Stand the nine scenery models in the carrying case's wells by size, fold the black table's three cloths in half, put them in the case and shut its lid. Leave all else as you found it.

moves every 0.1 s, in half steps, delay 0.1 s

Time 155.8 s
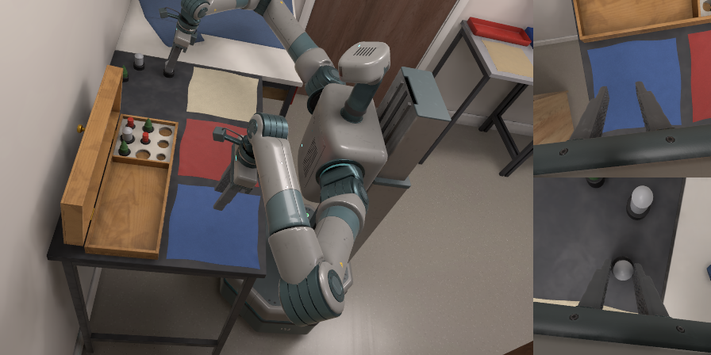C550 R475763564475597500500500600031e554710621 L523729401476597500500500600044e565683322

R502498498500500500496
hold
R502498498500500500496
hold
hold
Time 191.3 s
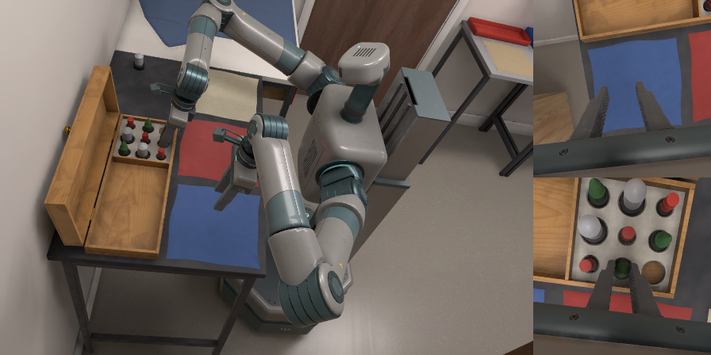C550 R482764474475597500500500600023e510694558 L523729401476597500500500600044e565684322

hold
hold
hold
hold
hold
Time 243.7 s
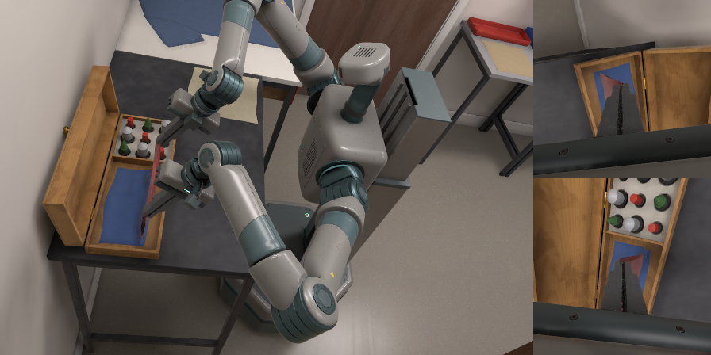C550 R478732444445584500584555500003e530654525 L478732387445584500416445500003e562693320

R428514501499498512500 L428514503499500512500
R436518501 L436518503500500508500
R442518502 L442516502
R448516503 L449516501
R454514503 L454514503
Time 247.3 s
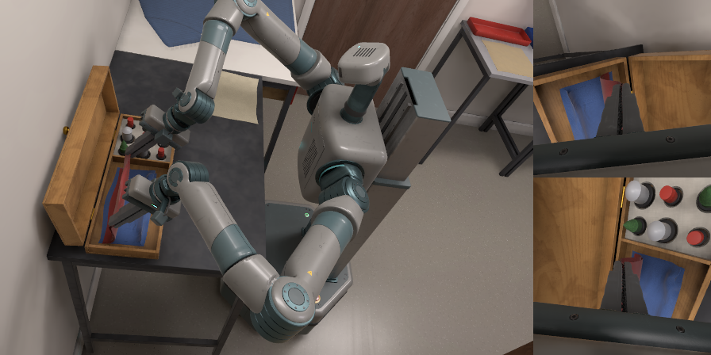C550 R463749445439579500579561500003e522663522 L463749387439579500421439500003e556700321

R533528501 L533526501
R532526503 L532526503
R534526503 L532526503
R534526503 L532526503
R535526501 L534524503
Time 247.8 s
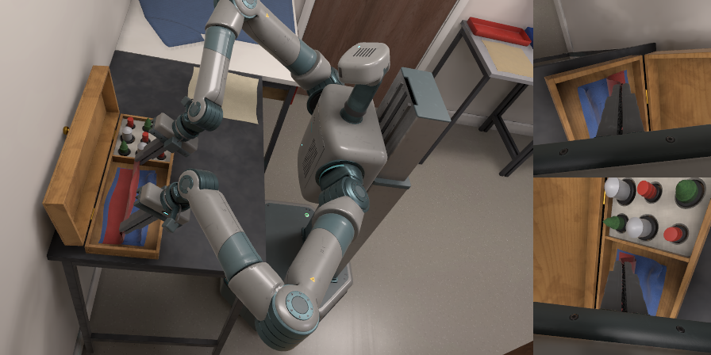C550 R469755445439579500579561500003e522664521 L469755387439580500420439500003e559704318

R533524501 L535524501
R533524501 L535524501e514510491
R532524503 L533524501e514508491
R532524503 L532522503
R530520502 L530518502
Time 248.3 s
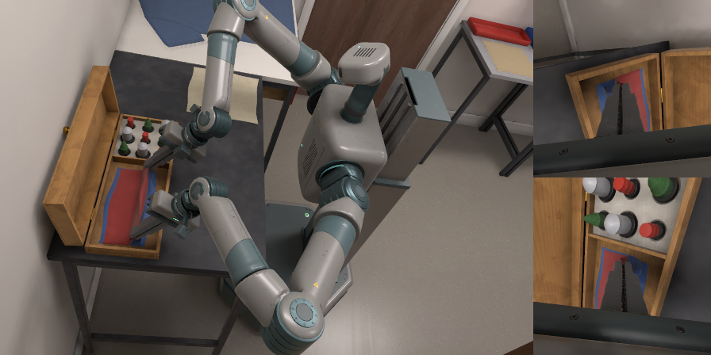C550 R475760444439579500579561500003e521664519 L476760387439580500420439500003e562706316

R526518501 L526516501
R520512502 L520514502
R516510501 L516510501
hold
hold
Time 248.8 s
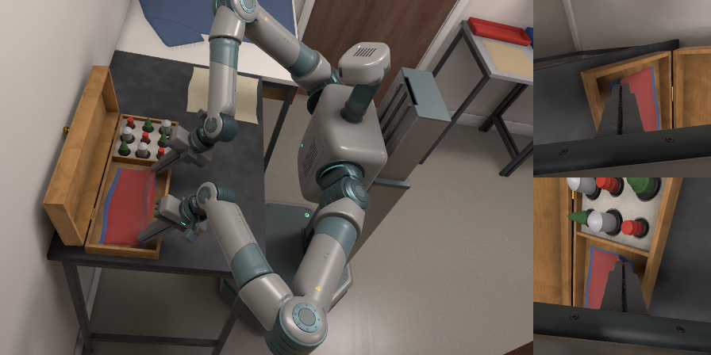C550 R479763444439579500579561500003e521665517 L479763387440580500420440500003e563707315

R504500503 L504498503
hold
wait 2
R502496502500500500512 L502496502500500500512
R502494502
R502492502 L500494502
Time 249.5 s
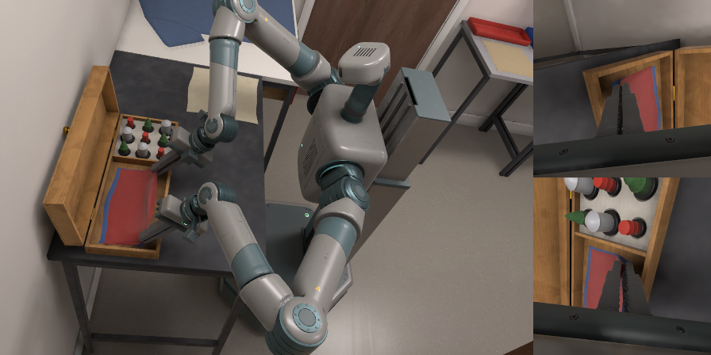C550 R480763445439580500580561500015e521665517 L480763388440580500420440500014e564707315

R502492502 L500494500
L500494500
R502494502 L502494500
R506492501 L506490501
R508488502e509490498 L510486502
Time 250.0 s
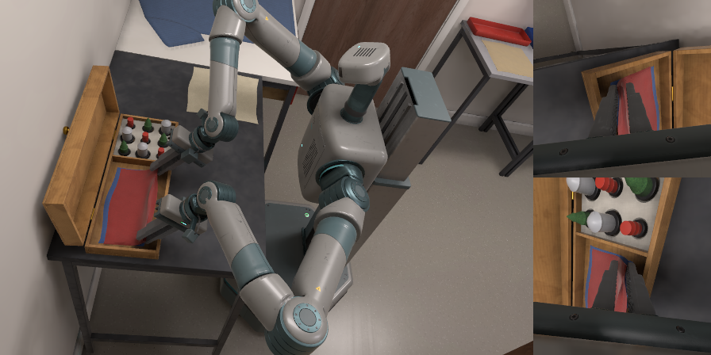C550 R480762445439580500580561500015e521665518 L480763387440580500420440500015e564707315

R514482501 L514482503
R516478501 L516480503
R518476502 L518476502
R518474502 L518474502
R520472502 L520470502
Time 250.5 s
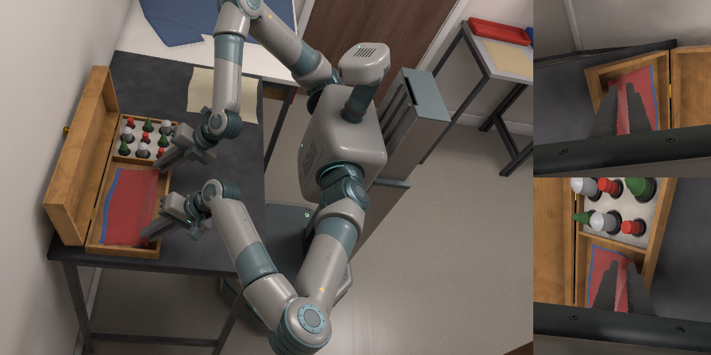C550 R482759445439580500580561500015e524662518 L482759387440580500420440500015e565707314

R524470501 L522468503
R526468501 L526466501
R524466501 L526466501
R518474502 L518474500
L510484502
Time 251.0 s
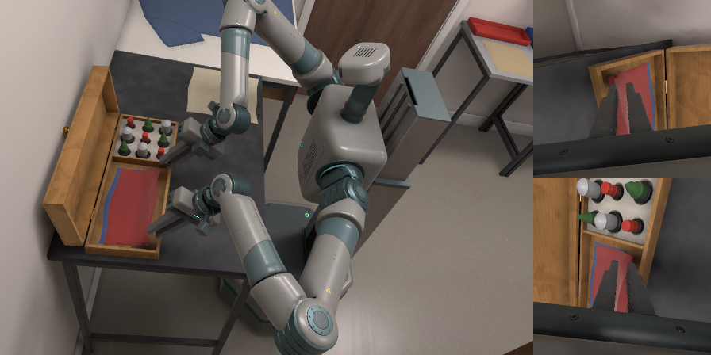C550 R486753444439579500579561500015e527658519 L487753387440580500420440500015e568705314

hold
hold
hold
hold
R512492509501500496503 L512492511501500496503
R525486519500498490509 L525486519500500492509e490476510
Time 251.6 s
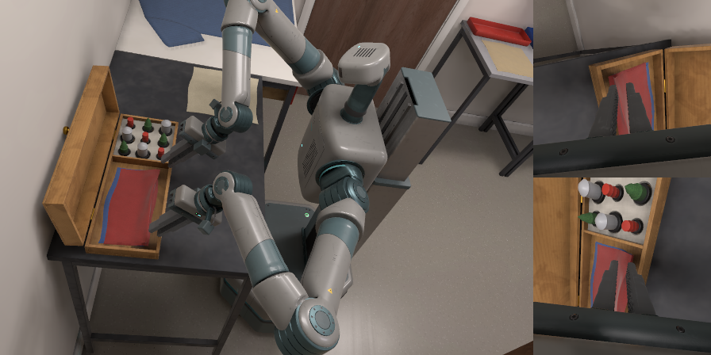C550 R487752445439580500580561500015e527657519 L487752387440580500420440500016e568704314

R540476533499498484500 L540476533499500484500
R554468546499500477507 L554470546498500479507
R564464563499500473500 L564464563499500473500
R569466578500500471503e515486595 L569466578500500471503
R561478599501500474500e514494609 L561476597499500473500
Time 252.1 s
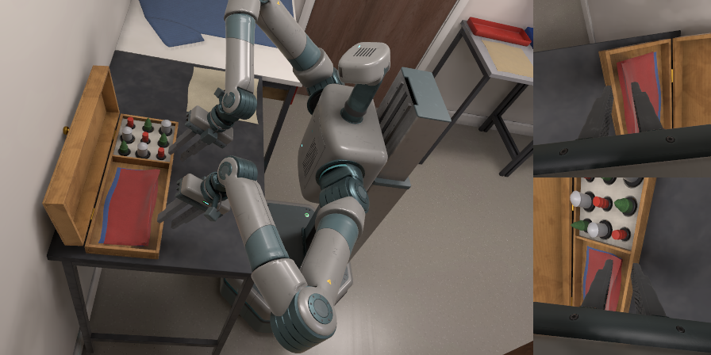C550 R495748451449586500586551500031e529654529 L495748394448586500414448500031e564697317

R548490612501500478500e514502617 L548488612501500478500e420426581
R538500622502500482500 L536500622500500482500e413430592
R532504627501500484506 L531504625501500484506e413436602
R530506627501500486500 L530508627501500486500e412444608
R530506627501502486500 L530506627501500486500e415450613
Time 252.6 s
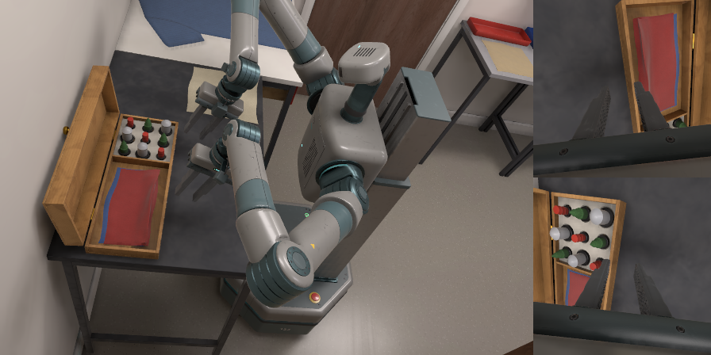C550 R505746475463593500593537501040e533655558 L505746418463593500407463500040e545680338

R530508627501502486500 L530508627501500486500e420456618
R530508627501500486505 L529508627501500486505e425464621
R530508627501500486500 L530506627501500486500e433468625
R530506627501500486500 L530506627501502486500e439474626
R532506627501500484500 L530506627501502486500e445478627
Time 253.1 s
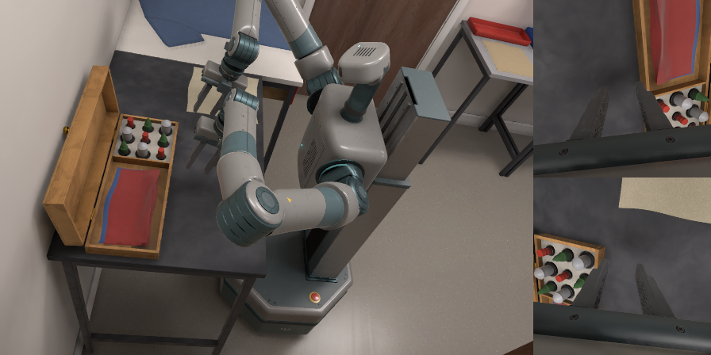C550 R510747501472596500596528501045e542663585 L510747444473596500404473499045e530671363

R531506625501500486506 L529506627501502486506
R533508625501500486500 L529506627501500488500
R531508625501502486500 L529506627501500488500
R531506625501500486500e579568600 L529508625501500488500
R531506623503500486505 L529506625503500486505
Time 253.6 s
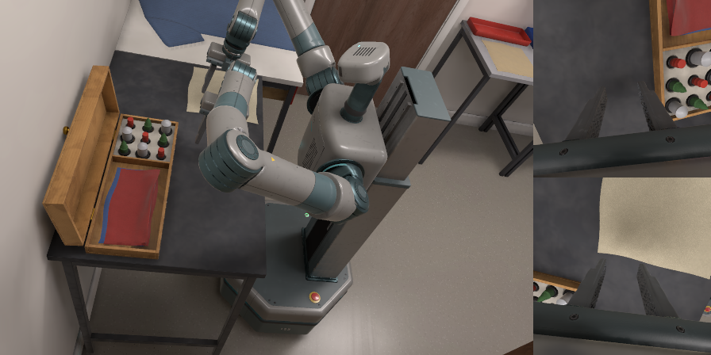C550 R516749524481598499598519501051e553673605 L515749467481598499402481500051e522669384

R531506623503500486500 L529506623503500486500e478508622
R531508623503500486500 L529508623503500486500e483512621
R530514621501500486500 L529516623501500488500e487516622
R528522618501500488500 L530524619501500488500e487526620
R527530612502502488500 L527532612502500490500e490530614
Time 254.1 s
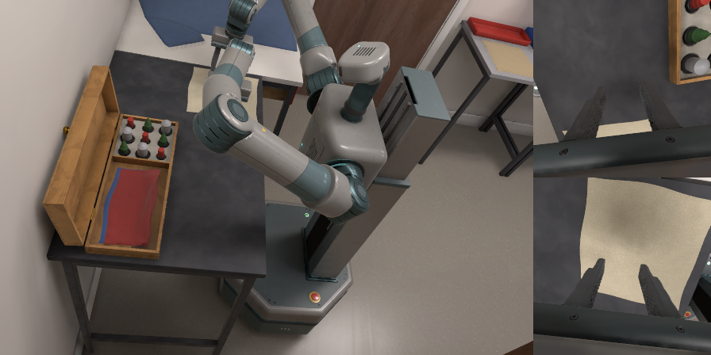C550 R522751550490600499600510501056e571689623 L521751493491600499400491499056e518670410

R525534603502502490500 L526534601502500492500
R524532591504500493500 L524534591502500492500
R522530578502500492500 L520530578
R517524565 L517524567501500494500
R513520554 L515520554
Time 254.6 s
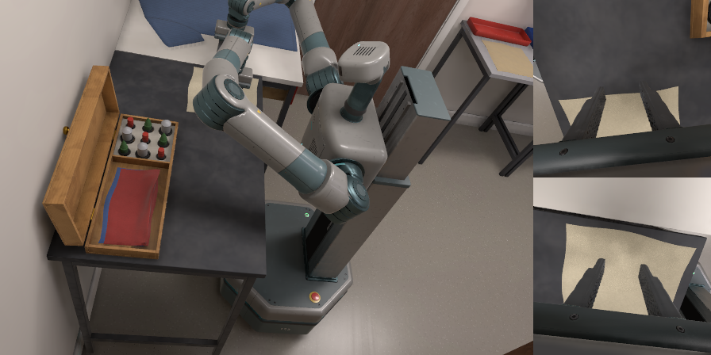C550 R527758572498600499600502501056e586707633 L526758515498600499400498499056e517677434

R512514541503500496500 L512514541503500496500
R508510530 L510510529
R506504518 L505506517
hold
hold
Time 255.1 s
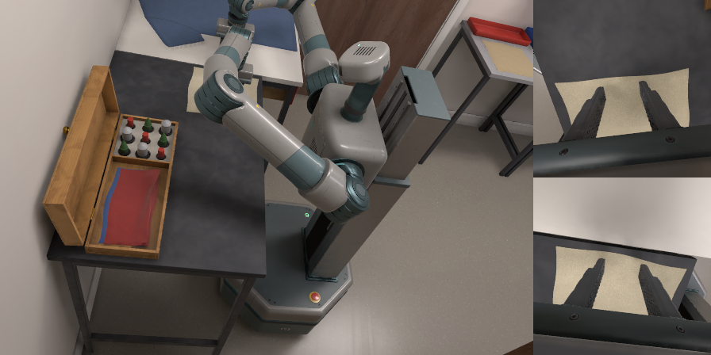C550 R529761580500600500600500501056e590712635 L527761523500600500400500499056e517679439

L502498498
hold
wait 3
R501498494 L501498494
hold
hold
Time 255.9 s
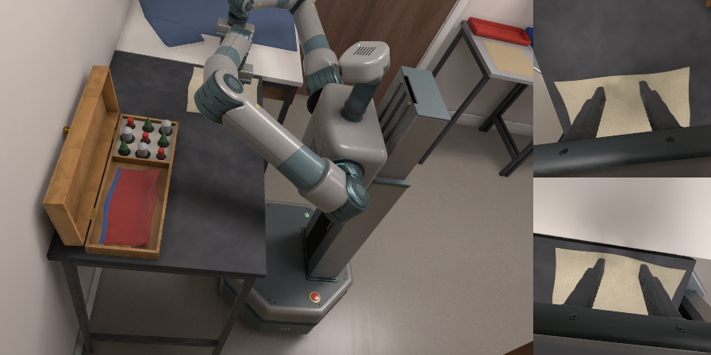C550 R529761580500600500600500501056e590712635 L528761523500600500400500499056e517679439

hold
hold
R502508498 L502510498
R502518498 L502520498
R503528496 L502530498500502500500
R502532498 L502532498
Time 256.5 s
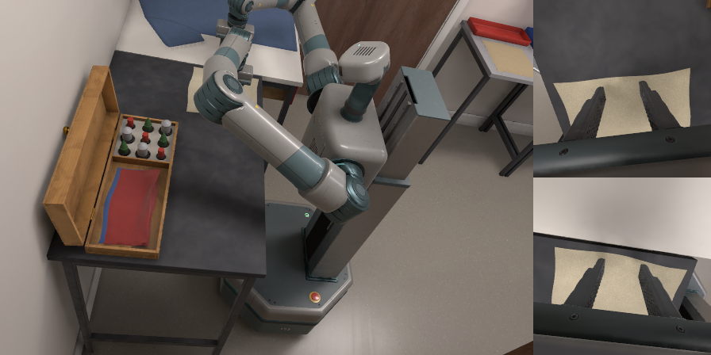C550 R529762579500600500600500501056e590712635 L528762522500600500400500499056e516680439

R503532496 L500532498
R502530498 L500528498500500500500
R500524498 L500524498
R502518498498502500500 L502520498
R502514498 L502514498
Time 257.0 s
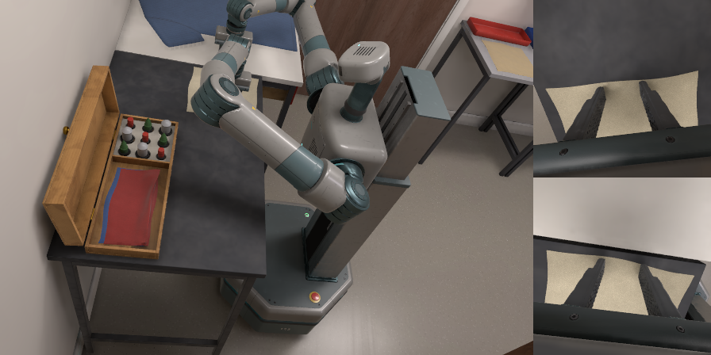C550 R529769579500600500600500501056e590715635 L527769522500600500400500500056e515683440

R502508498 L502510498
R500504498
hold
hold
R500502498500500500493 L500504498498500500493
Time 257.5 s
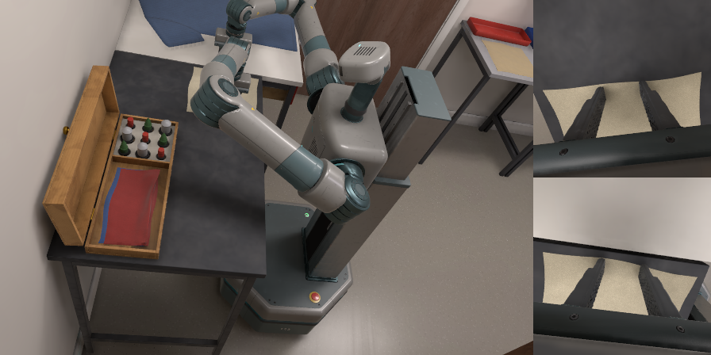C550 R529771579500600500600500500056e591715635 L527770522500600500400500500056e515684440

hold
hold
hold
R502502498500500500492 L503504496500500500492
hold
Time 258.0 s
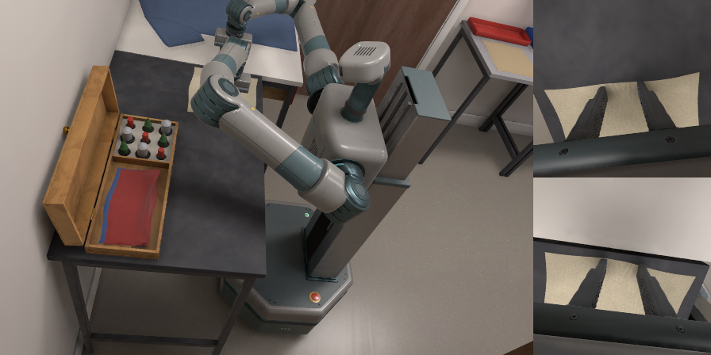C550 R529771579500600500600500500042e591715635 L527770522500600499400500500042e515684441

R502502498500500500493 L503504496500500500492
hold
R502502498500500500492 L500504498500500500492
hold
R502502498500500500492 L500504498500500500492
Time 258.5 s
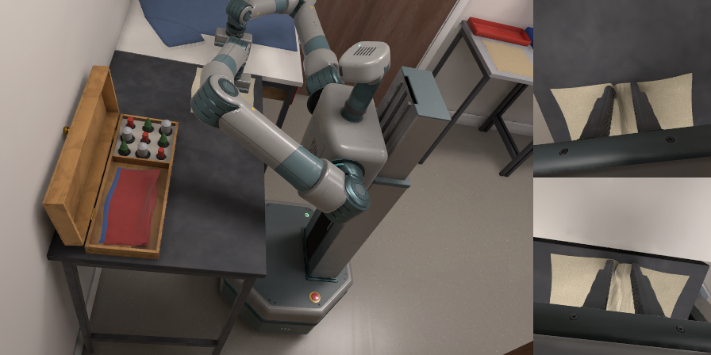C550 R529771579500600500600500500029e591716635 L527770522500600500400500500028e515684441

hold
R500502498500500500492 L502504498500502500492
hold
R500502498500500500494 L500504498500500500493
hold
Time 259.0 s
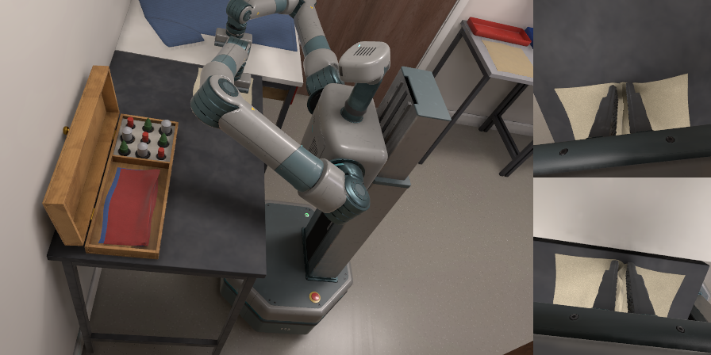C550 R529771579500600499600500500007e591716635 L528770522500600500400500500007e515684440

hold
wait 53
R502492498 L501496496
R502480498 L501484496
R502460500502500500495 L503462496
R500440498e491470494 L503440496500500500495
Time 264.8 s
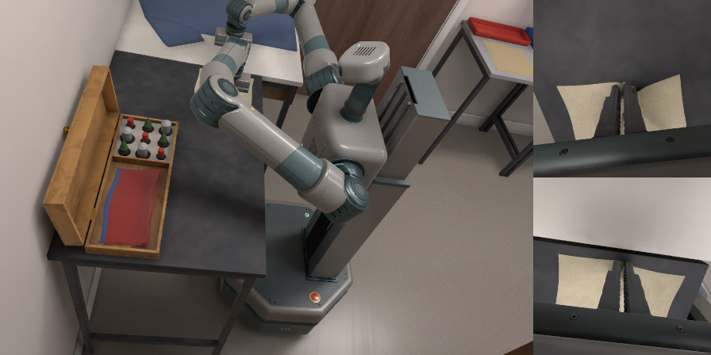C550 R529769579500600499600500500007e591715635 L527770522500600500400500500006e515684440

R500420498 L504418499
R498406498 L504406499
R500398498 L505398497
R499396494 L503398495
R497396485502498502500 L501398488499500504500e527448487
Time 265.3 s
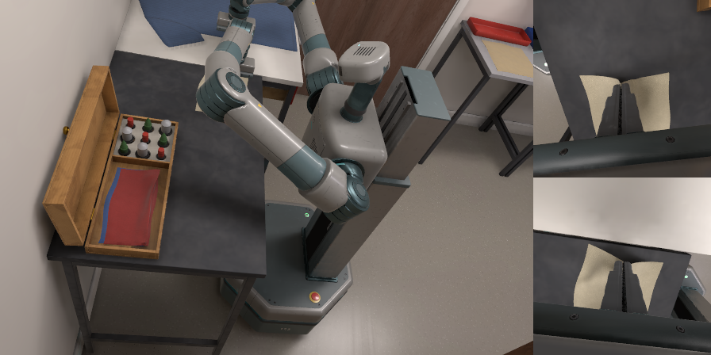C550 R528750579500600500600500500002e588707634 L528751522500600500400500500002e519675438

R495400476501498504500 L497400477e527446479
R491406463501500506500 L493406464500500508500
R490416451500500508500e476434477 L490416451500500508500
R489438434e471434473 L489438436500502508500
R488458420501500506500e466434468 L486460419499500506500
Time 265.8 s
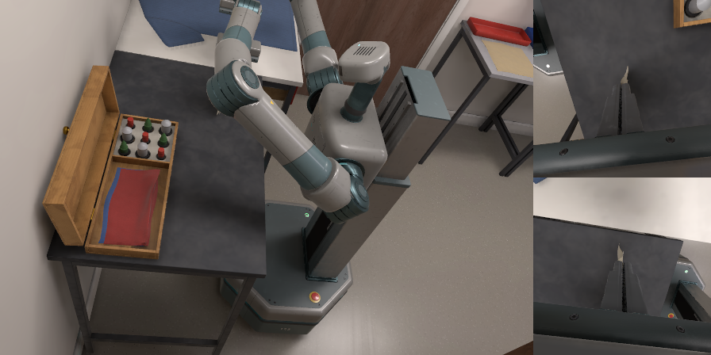C550 R526732572496600501600504500002e583694629 L526733515495600500400495500002e523664430

R487480407499500506500e458440465 L487478407499500506500
R487490399499500506500e453440461 L487490399
R487496397499500506500e450442457 L487496397499500504500
R489498396e447440452 L487498395499500504500
R489498396499500506500e446442448 L487498395499500504500
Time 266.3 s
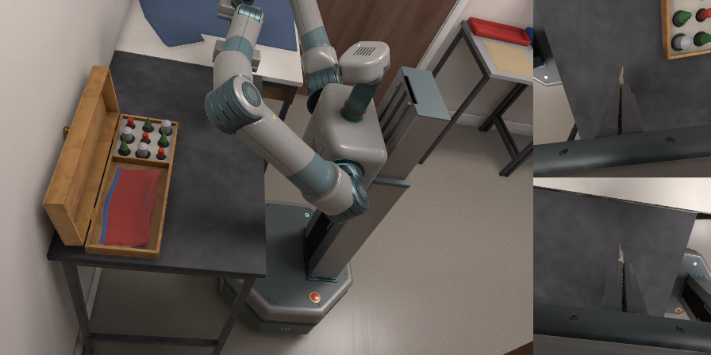C550 R523730555492600501600508500002e576684623 L523730498492600500400492500002e523662415

R488498393e444442443 L487498395499500506500
R488498393499500506500e443442439 L487498395
R487498395e445442433 L487498395499500504500
R487498395499498506500 L487498395499500504500
R487498395 L487498395499500504500
